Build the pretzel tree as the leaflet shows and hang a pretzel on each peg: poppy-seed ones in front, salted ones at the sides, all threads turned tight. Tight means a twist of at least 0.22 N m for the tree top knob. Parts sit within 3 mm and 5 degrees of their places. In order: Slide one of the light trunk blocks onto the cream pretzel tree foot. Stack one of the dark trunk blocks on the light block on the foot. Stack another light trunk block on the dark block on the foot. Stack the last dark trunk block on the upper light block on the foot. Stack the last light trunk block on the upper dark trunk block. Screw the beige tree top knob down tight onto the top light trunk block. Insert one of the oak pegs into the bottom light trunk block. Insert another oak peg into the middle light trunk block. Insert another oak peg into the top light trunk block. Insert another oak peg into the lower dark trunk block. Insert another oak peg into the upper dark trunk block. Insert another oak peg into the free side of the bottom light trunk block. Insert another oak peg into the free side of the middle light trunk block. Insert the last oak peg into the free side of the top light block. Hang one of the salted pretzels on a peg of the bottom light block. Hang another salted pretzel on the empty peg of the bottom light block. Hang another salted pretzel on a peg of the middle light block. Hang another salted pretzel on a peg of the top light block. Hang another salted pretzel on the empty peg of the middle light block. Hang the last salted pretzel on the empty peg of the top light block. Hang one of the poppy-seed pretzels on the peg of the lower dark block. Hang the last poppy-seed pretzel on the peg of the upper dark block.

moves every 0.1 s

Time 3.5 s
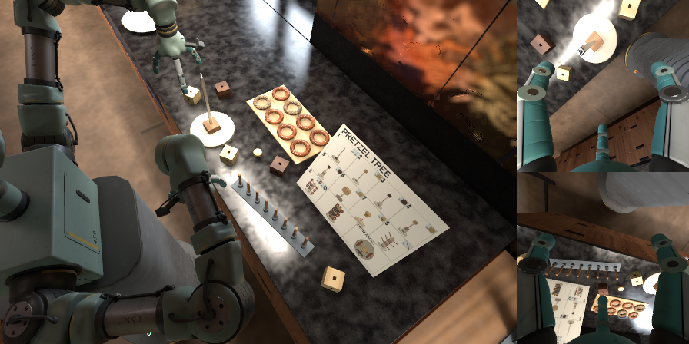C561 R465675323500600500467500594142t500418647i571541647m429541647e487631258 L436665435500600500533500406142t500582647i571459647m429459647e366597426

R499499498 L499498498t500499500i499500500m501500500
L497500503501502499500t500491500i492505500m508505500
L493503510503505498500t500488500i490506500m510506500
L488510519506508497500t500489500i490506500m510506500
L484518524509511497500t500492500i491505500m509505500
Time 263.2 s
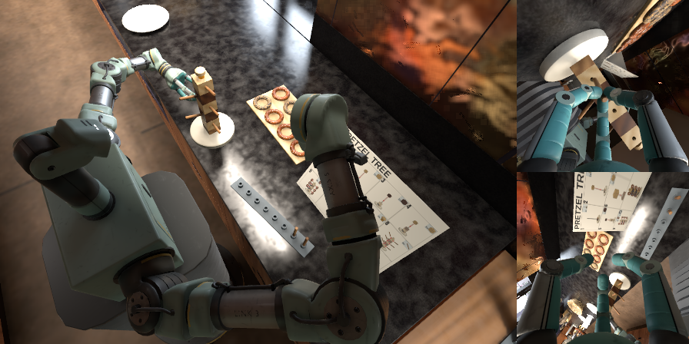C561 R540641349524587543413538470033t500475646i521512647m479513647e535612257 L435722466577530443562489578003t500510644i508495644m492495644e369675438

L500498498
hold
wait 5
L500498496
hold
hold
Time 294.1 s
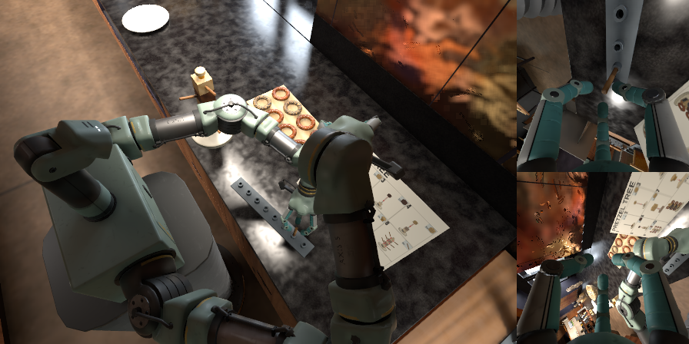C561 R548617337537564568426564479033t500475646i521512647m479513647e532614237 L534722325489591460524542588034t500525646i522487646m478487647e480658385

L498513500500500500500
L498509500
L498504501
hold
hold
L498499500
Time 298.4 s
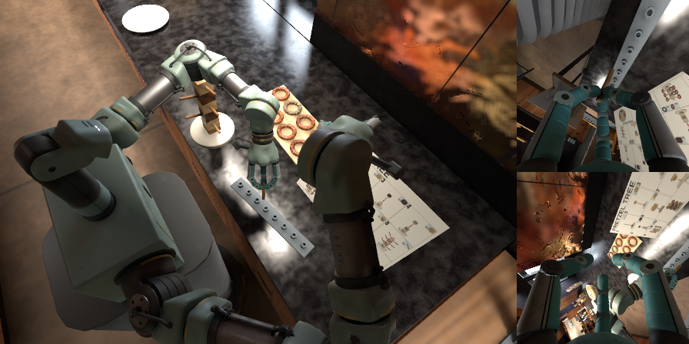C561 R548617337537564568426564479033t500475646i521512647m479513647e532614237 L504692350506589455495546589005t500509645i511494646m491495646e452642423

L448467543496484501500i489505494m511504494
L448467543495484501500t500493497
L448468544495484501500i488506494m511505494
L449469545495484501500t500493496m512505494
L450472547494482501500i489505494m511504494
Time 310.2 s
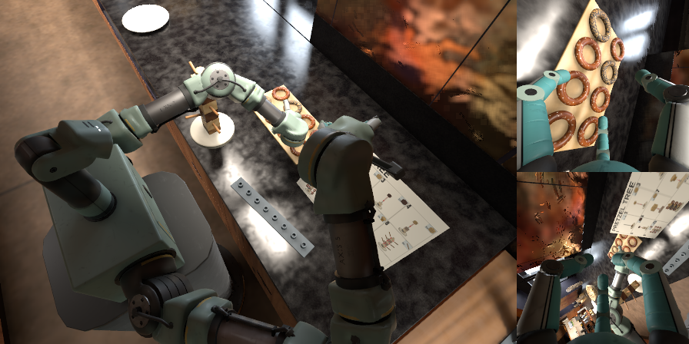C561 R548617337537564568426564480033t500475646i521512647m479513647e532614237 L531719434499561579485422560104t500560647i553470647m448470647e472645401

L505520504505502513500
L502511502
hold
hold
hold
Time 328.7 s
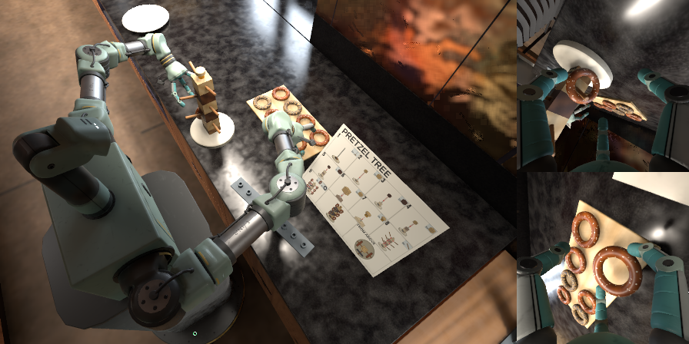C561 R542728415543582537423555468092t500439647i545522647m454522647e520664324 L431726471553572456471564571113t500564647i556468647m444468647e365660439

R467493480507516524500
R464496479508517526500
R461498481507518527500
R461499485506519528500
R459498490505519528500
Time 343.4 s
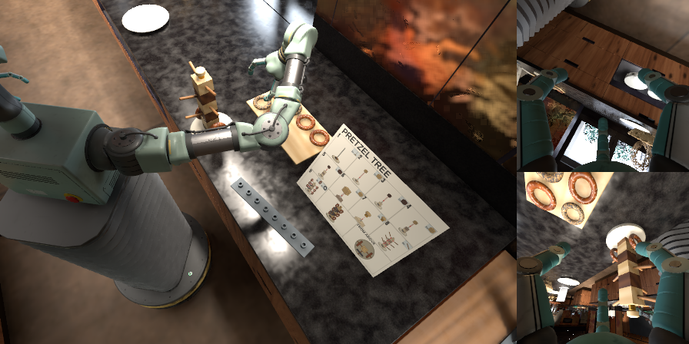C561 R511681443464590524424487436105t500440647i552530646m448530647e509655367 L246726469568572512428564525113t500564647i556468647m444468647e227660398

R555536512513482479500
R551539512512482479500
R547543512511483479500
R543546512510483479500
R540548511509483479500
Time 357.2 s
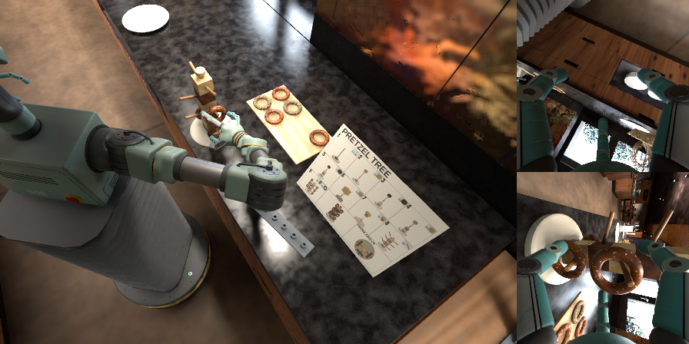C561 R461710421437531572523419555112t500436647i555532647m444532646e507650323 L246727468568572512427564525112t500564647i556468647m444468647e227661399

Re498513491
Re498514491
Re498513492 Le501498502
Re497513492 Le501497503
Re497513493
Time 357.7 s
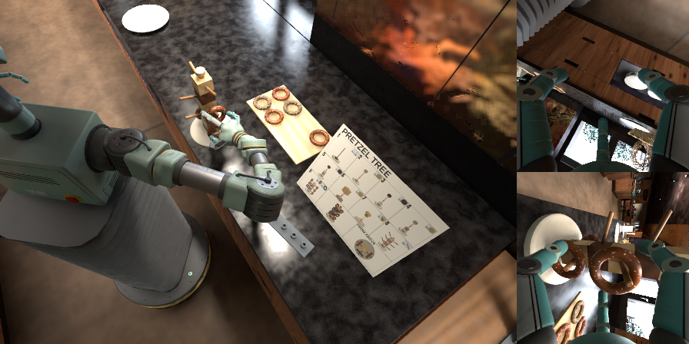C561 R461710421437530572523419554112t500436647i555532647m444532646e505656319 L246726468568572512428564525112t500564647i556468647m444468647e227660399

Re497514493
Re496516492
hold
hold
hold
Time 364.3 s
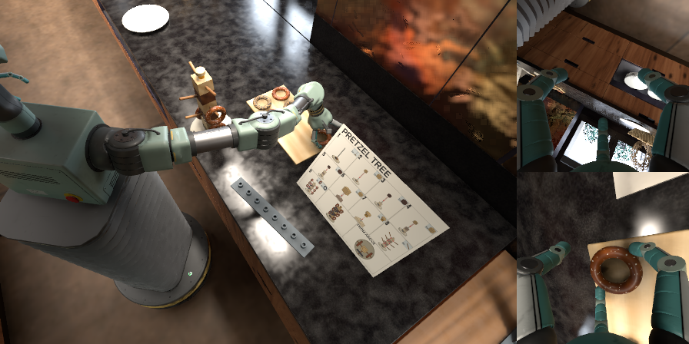C561 R572738429542590492411543516094t500440647i547523647m452522647e505668379 L246726469568572512428564525112t500564647i556468647m444468647e227660398

Rm518498499
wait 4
R499498499
hold
hold
hold
R499494498
R499489498
R497482498501501501500
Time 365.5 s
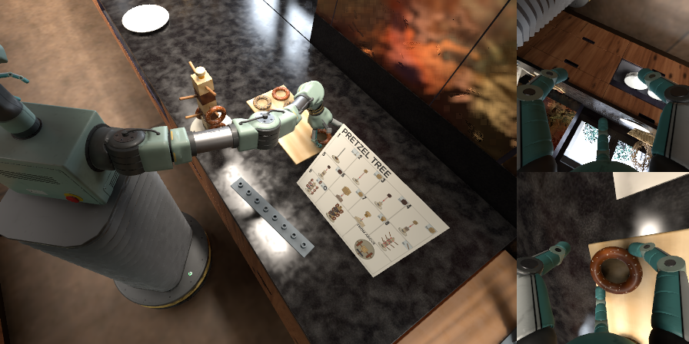C561 R572737429542590492411543516094t500440647i546523647m453522647e506667378 L246726469568572512428564525112t500564647i556468647m444468647e227660398

R493478498501502503500
R486471498503504507500
R478467496504506511500
R469463495505510515500
R461462493506512519500
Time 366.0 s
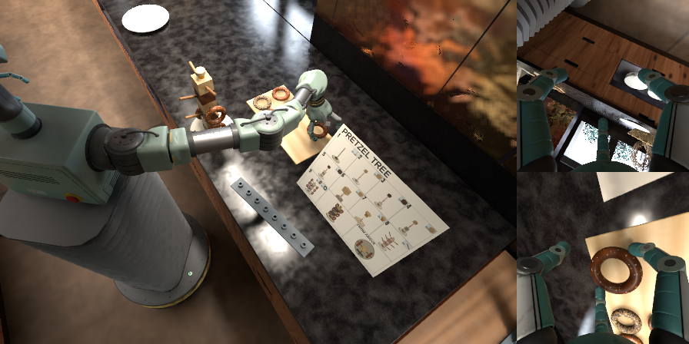C561 R564724428530595493408531525094t500440647i546523647m453522647e508661373 L246726469568572512428564525112t500564647i556468647m444468647e227660398

R454462492507515523500
R448463489508516526500
R445465488509517527500
R443468487509518527500
R442470485509518527500
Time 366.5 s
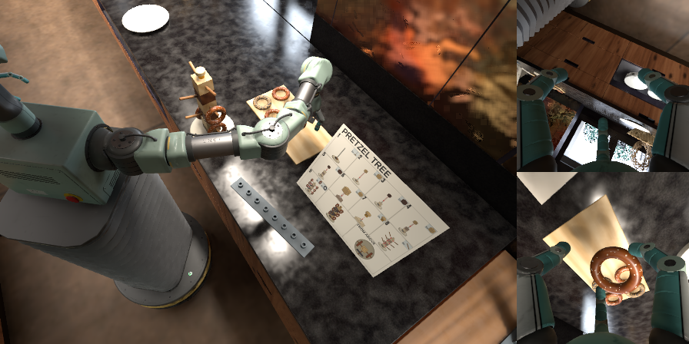C561 R540708424492600503413492549093t500440647i546523647m453522647e510655360 L246726469568572512428564525112t500564647i556468647m444468647e227660398

R441472484509518528500
R441473483509517528500
R441474483509517528500
R441474483510518528500
R440474483510518528500e492501447 Le502500502
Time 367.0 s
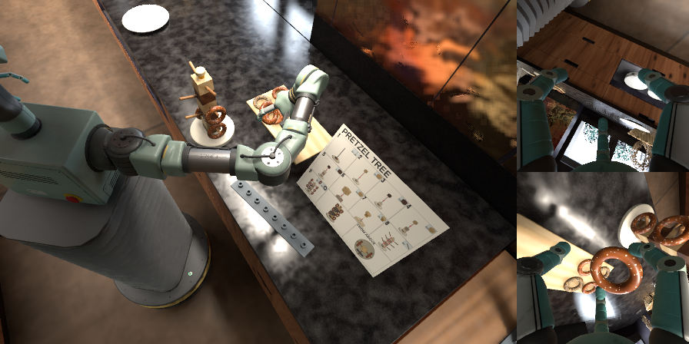C561 R512696417456587524442452566093t500440647i546523647m453522647e510654339 L246726468568572512428564525112t500564647i556468647m444468647e227660398

R440474484510518528500e490505447
R440474486510518527500e486509448
R441475488510518527500e483513450 Le501502502
R442475490509517526500e481517452
R448477492509515524500
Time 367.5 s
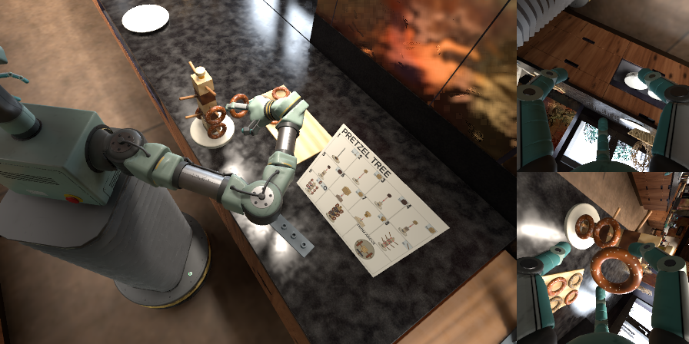C561 R485684411436559550486427567093t500440647i546523647m453522647e504658314 L246726468568572512428564525112t500564647i556468647m444468647e227660399

R455480494508513521500
R465485496506511517500
R473488497505508513500
R485493498503505508500
R494496498
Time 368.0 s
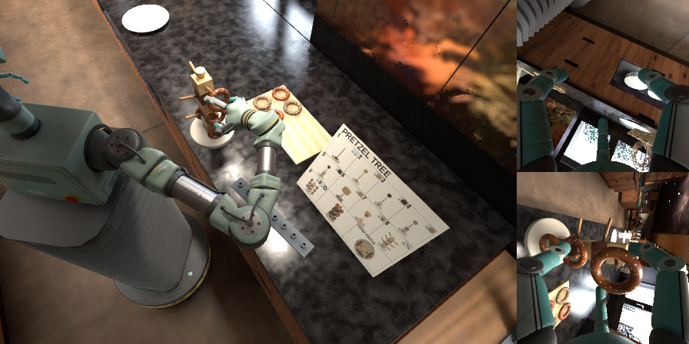C561 R469677410434537565515422560093t500440647i546523647m453522647e498663303 L246726468568572512428564525112t500564647i556468647m444468647e227660399

hold
hold
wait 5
R501500499
hold
hold
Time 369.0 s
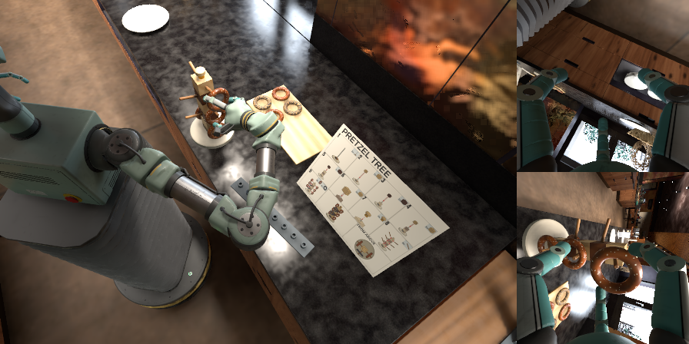C561 R469677410434537565516422560093t500440647i546523647m453522647e497664302 L246726469568572512428564525112t500564647i556468647m444468647e227660399

hold
R498500501501501500500
R496502505502503501500
R493505509503504502500
R491506511504505502500
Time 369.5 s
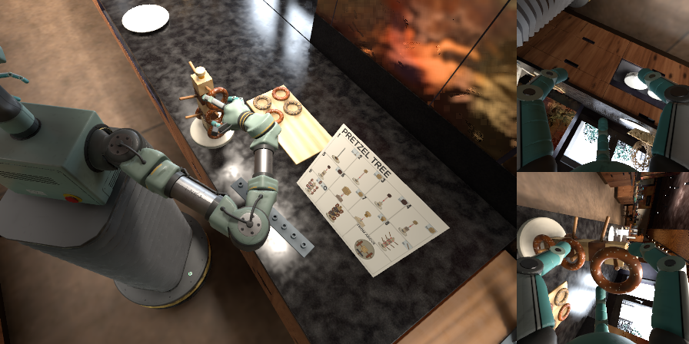C561 R467679413435534568519420557093t500440647i546523647m453522647e497664303 L246726468568572512428564525112t500564647i556468647m444468647e227660399

R490507512504504502500e502508505
R490506513503504502500
R491506514
R491506513
R493506511
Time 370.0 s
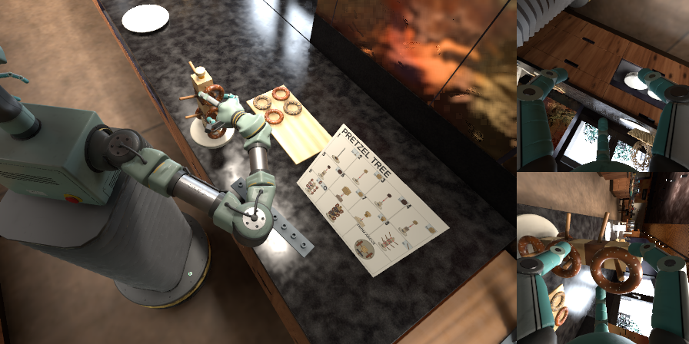C561 R463682419438530572523419554093t500440647i546523647m453522647e499666306 L246726469568572512428564525112t500564647i556468647m444468647e227660399

R495506508
R497505504
R498505501
R499504499
R500503498
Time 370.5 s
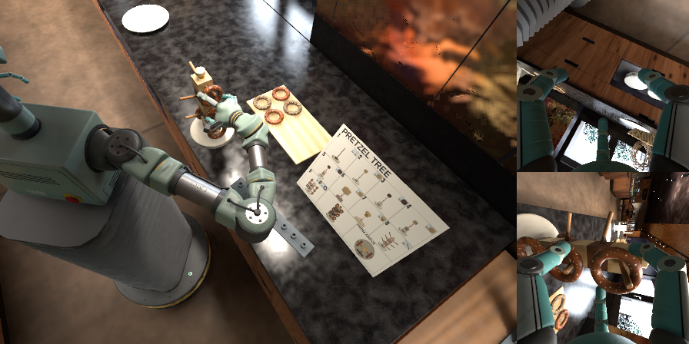C561 R461685421438530572523419554094t500440647i546523647m453522647e500665308 L246726468568572512428564525112t500564647i556468647m444468647e227660399

hold
R501500499
hold
hold
Ri491498500m509498500
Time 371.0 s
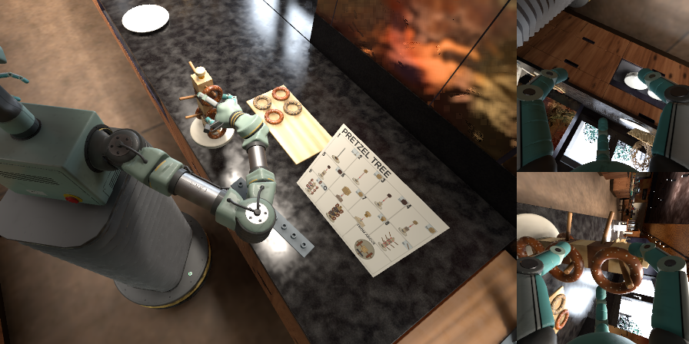C561 R461685421438530572523419554094t500440647i547523647m453523647e500665308 L245726468568572512428564525112t500564647i556468647m444468647e227660399

Ri499500500m500499500
Rt500498500i501501500m499501500
Rt500497500i502501500m498502500
Rt500495500i502502500m497502500
Rt500493500i508506500m493506500
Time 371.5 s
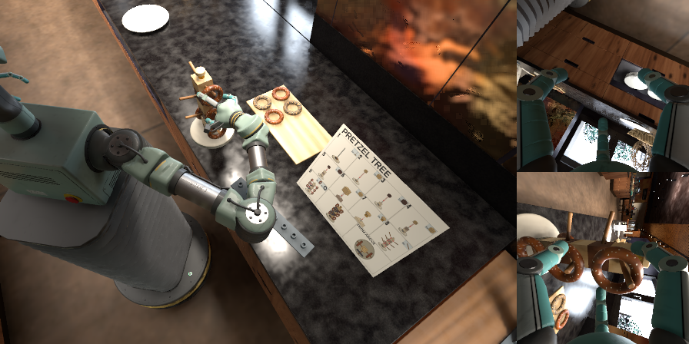C561 R461685421438531572523419554102t500435647i550525647m449525647e500665308 L246726469568572512428564525112t500564647i556468647m444468647e227660399

Rt500498500i507507500m494507500
Rt500501500
Ri501503500
Rm500501500
hold
Rt500501500
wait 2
R503499495
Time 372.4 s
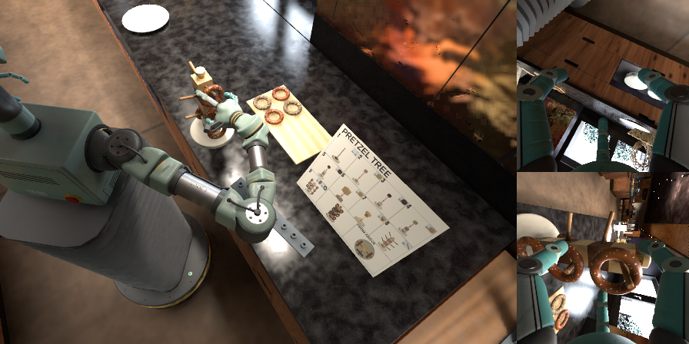C561 R461685421438531572523419554112t500436647i556532647m444531647e500665308 L246726468568572512428564525112t500564647i556468647m444468647e227660399

R505498492
R509496487
R511495484e492506488
R515495480
R516495478
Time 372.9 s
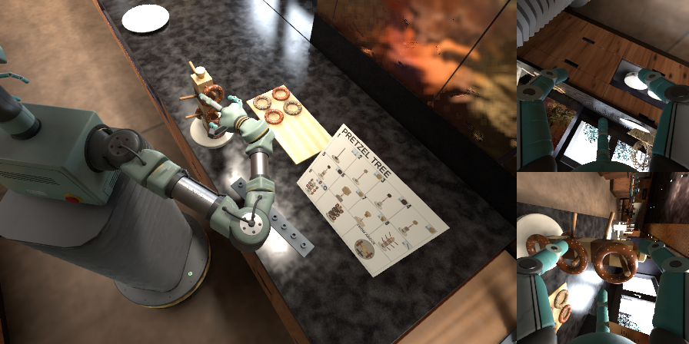C561 R466684415438530572523419554112t500436647i556532647m444531647e497667303 L246726468568572512428564525112t500564647i556468647m444468647e227660399

R515495479
R513495481
R511496485
R509497488
hold
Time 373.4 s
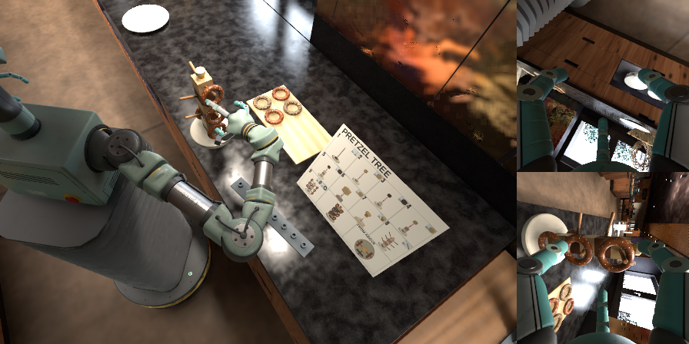C561 R471682408438531572523419554112t500436647i556532647m444531647e493668297 L246726468568572512428564525112t500564647i556468647m444468647e227660399

hold
hold
hold
B500501497
B500502491
B500504484
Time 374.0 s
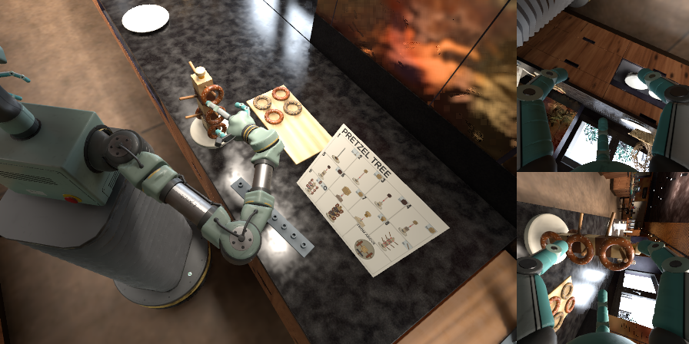C561 R472682406439530573524419554112t500436647i556532647m444531647e492668295 L247726470568572511428564526112t500564647i556468647m444468647e227660400

B500505478
B500507471
B500509465
B501510458
B501511453
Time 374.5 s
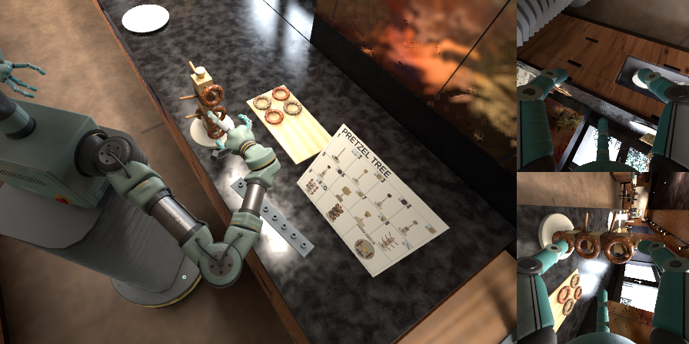C561 R474682393448530580530419550112t500436647i556532647m444531647e482668282 L259726485569572502432564534112t500564647i556468647m444468647e230660416

R500499499 B501513447
B500514442
B501515436
B501516432
B501518428
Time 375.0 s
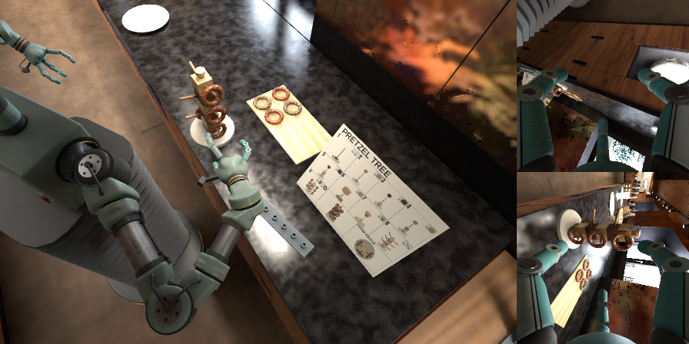C561 R474682369468530590541419542112t500436647i556532647m444531647e458668260 L285726506568572487441564549112t500564647i556468647m444468647e241660445

B501518424
B502519420
B502520417
B502521415
B502520414
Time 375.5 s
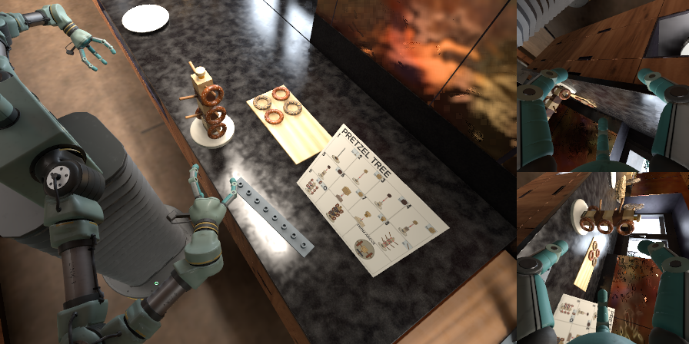C561 R466682340495530595551419529112t500436647i556532647m444531647e420668240 L325726526561572468458564564112t500564647i556468647m444468647e265660479

B502521412
B501521411
B501521410
B502521411
B502522411
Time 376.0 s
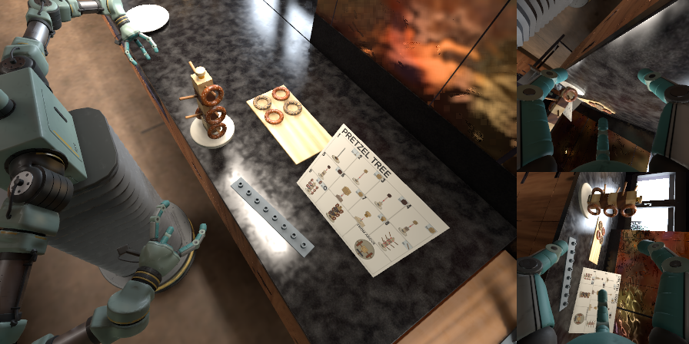C561 R448682310525530592557419511112t500436647i556532647m444531647e372668231 L373726532548572450480564574112t500564647i556468647m444468647e301660507

B502521413
B502520414
B502520416
B501520419
B501519422
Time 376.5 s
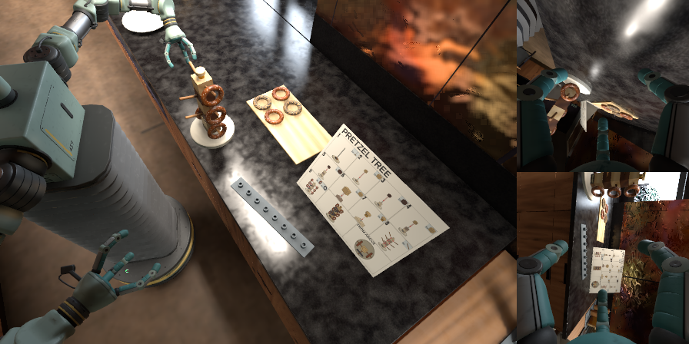C561 R423682290552530580558419493112t500436647i556532647m444531647e327668237 L418726524530572438503564576112t500564647i556468647m444468647e342660521

B501518426
B501517430
B501516434
B501514439
B501513444
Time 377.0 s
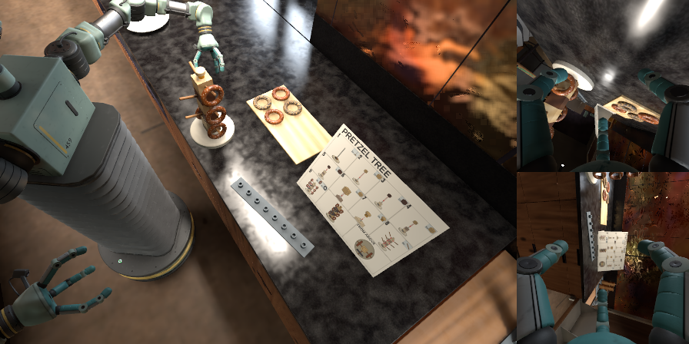C561 R400682280569531565555419480112t500436647i556532647m444531647e292668252 L451726509515572432521564573112t500564647i556468647m444468647e378660524

B501512450
B501511455
B500509461
B500508467
B500506474
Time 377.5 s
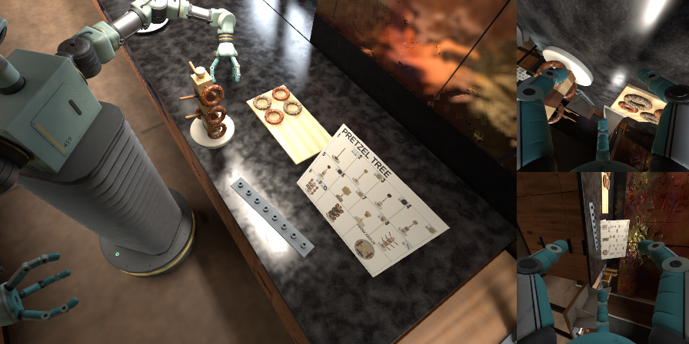C561 R385682277578530554551419472112t500436647i556532647m444531647e273668266 L468726495505572431532564570112t500564647i556468647m444468647e400660521

B500505481
R499499499 B500503488
B500501494
hold
hold
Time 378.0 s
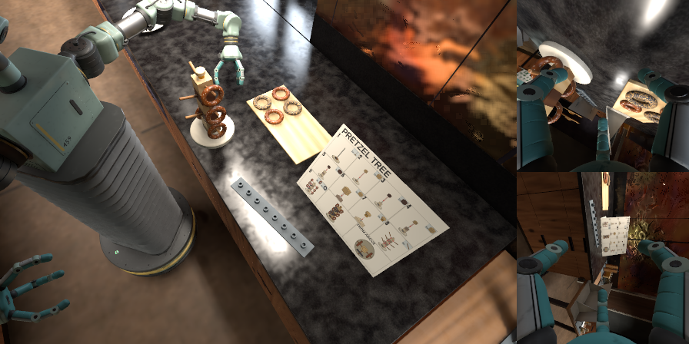C561 R382682276580531552550419470112t500436647i556532647m444531647e269668270 L472726492503572431534564569112t500564647i556468647m444468647e405660519

hold
hold
hold
L503496497502503498500t500498500i499500500
L508493493505507495500t500492501i489506501m510505501
L515490488508511491500t500497500i497501500m502501500
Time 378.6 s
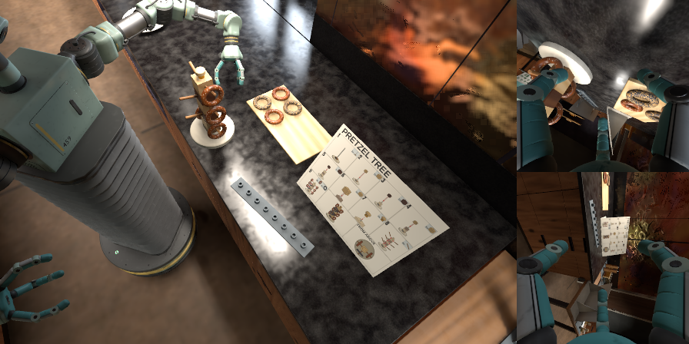C561 R382682276580531552550419470112t500436647i556532647m444531647e269668270 L473725491502574433538562569107t500561647i553469647m446469647e406660519

L519488485510514489500t500493500i491505500m509505500
L524487481513517486500t500483499i479512498m521512498
L528487477515520484500t500501500i498501500m502501500
L531489475516522483500t500508500i509495500m491495500
L532491474517522482500m487492500
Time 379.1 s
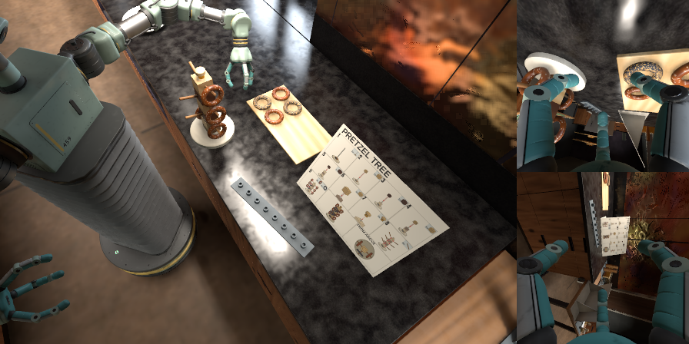C561 R382682276580531552550419470112t500436647i556532647m444531647e269668270 L485721483503586448567536564091t500556647i545474647m455474648e414657514

L533494474517523482500m493496499
L533496474517523482500
L533497474517523482500
L533498474517522482500
L533500474517522482500
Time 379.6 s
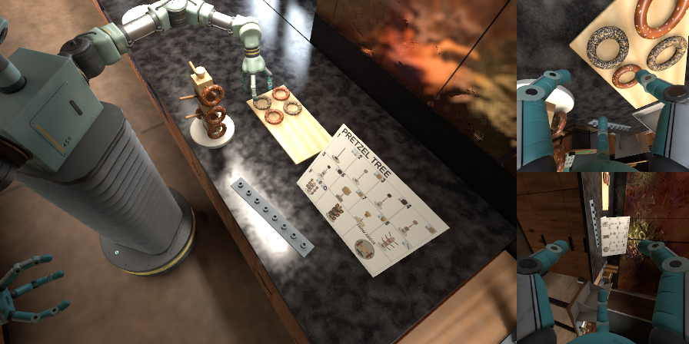C561 R382682276580530552550419470112t500436647i556532647m444531647e269668270 L501720472513595471592499539104t500560647i552470647m448470647e425654504

L532502475517523482500
L531504475516523482500e519496477
L530506476516522482500
L527507479514519484500
L522508483512517486500
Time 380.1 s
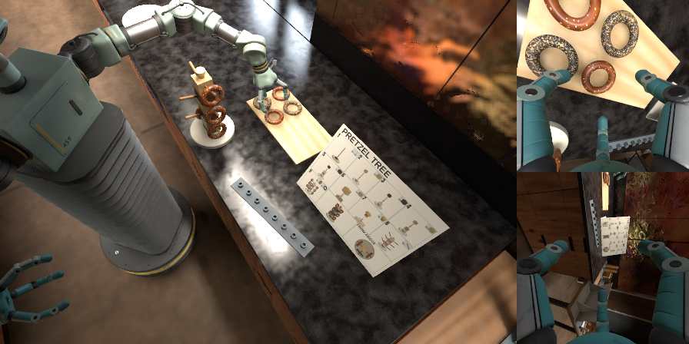C561 R382682276580530552550419470112t500436647i556532647m444531647e268668270 L516723461532594488595468501104t500560647i552470647m448470647e433653494

L517507487510513489500
L513505490507510491500
L507502494504506495500
hold
hold
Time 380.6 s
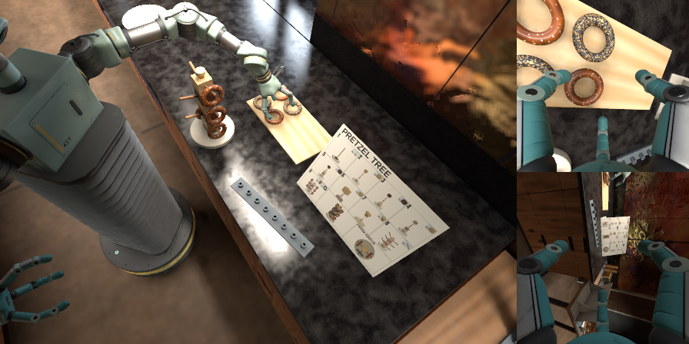C561 R382682276580530552550419470112t500436647i556532647m444531647e268668270 L523725457541591492589458483104t500560647i552470647m448470647e436654491

hold
hold
L499499501
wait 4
L499499502
hold
hold
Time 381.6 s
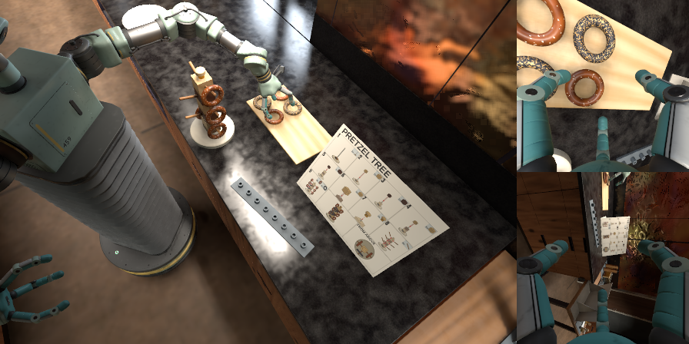C561 R382682276580530552550419470112t500436647i556532647m444531647e268668270 L523725457541591492589458483104t500560647i552470647m448470647e436654491

hold
L500504500
L501509500
L502515499501500499500
L503517499
L503518499
